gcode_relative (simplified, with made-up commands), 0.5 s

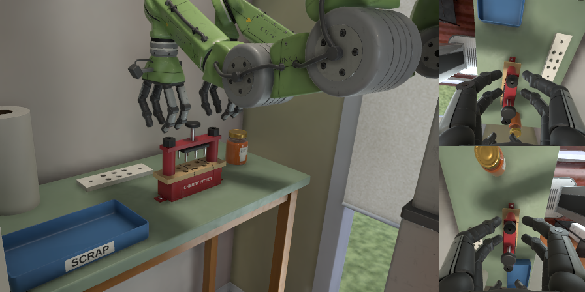R 456 -31 1006, 1 0 -100, -100 -5 -1, 34, tips 18 -25 147, 18 25 147, -18 25 147, -18 -25 147. L 459 154 1006, 2 -1 -100, 100 10 1, 33, tips 18 25 147, 18 -24 147, -18 -25 147, -18 24 147. Base. Camera -201 660 1246, 65 -68 -33, -71 -70 6

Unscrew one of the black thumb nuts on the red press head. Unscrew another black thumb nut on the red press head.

T1 G91 G1 X2.7 Y4.1 Z-0.2 A-0.5 B1.0 C-3.3 S33.7
T2 G91 G1 X2.2 Y2.1 Z-0.4 A0.6 B1.0 C-4.8 S33.5
